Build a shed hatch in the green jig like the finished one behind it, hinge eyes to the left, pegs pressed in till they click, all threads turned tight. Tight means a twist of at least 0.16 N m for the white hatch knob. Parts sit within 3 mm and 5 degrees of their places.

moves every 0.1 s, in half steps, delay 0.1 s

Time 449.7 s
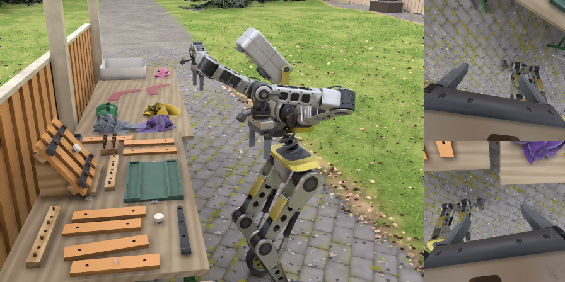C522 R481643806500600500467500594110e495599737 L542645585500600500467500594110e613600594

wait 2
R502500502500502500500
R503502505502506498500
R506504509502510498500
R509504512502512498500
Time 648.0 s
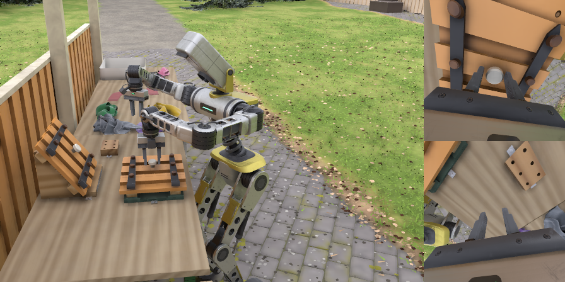C522 R409660730500600500407500537034e421633796 L438685645500600500593500536045e492636599

L500500500500398500500
L500500500500398500500
L500500500500400500500e503496497
L500500500500400500500
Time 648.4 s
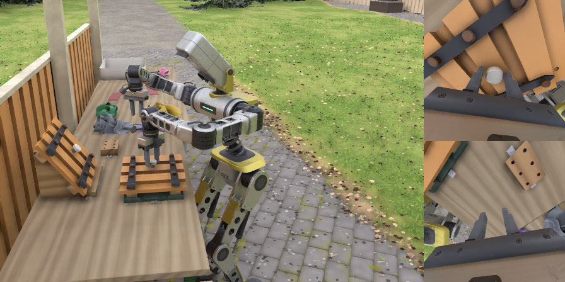C522 R409660730500600500407500537034e421632796 L438685645500600500542500591045e492635599

L500500500500398500500
L500500500500398500500
L500500500500400500500e502492500
L500500500500414500483
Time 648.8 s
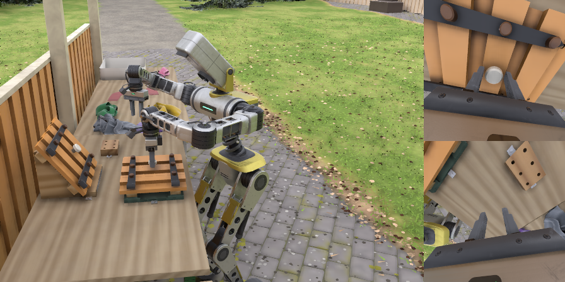C522 R409660730500600500407500537034e421633796 L438685645500600500466500594045e492635599

L500498500500484500500
L500496500502560502500
L500496500502596500500
L500498500500602500500
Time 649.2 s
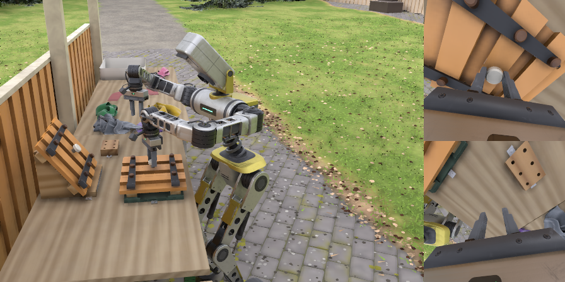C522 R408660730500600500407500537034e421634795 L438686645500600500472500596035e493635599

L500498500500602500504e500496500
L500498500500600500500
L500498500500600500500
L500498500500602500500
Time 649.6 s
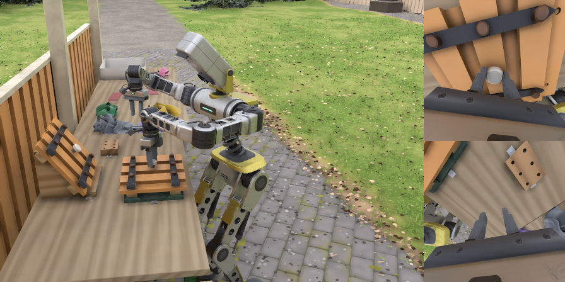C522 R409660730500600500407500537034e421633796 L438686645500600500547500588035e493636599

L500498500500602500500
L500498500500602500500e500498500
L500498500500602500500
L498498500500600500500
